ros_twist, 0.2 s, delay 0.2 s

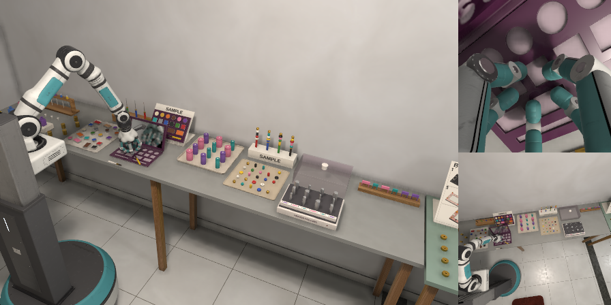R 549 -176 33, 20 1 -98, -98 -4 -20, 35, tips 0 -26 147, 25 -8 146, 16 20 147, -16 19 147, -25 -8 146. Base. Camera -911 -1374 1219, 78 31 -55, 40 -92 4

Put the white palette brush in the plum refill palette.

twist: {linear: {x: -0.172, y: 0.065, z: 0.044}, angular: {x: -0.01, y: 0.31, z: -0.04}}
gripper: {position: 0.036}
thumb: {thumb_x: 0.000, thumb_y: 0.000, thumb_z: 0.000}
index: {index_x: 0.000, index_y: 0.000, index_z: 0.000}
middle: {middle_x: 0.001, middle_y: 0.013, middle_z: 0.003}
ring: {ring_x: -0.001, ring_y: 0.012, ring_z: 0.003}
little: {little_x: 0.000, little_y: 0.000, little_z: 0.000}
cmd_vel: {linear: {x: 0.000, y: 0.000}, angular: {z: 0.00}}
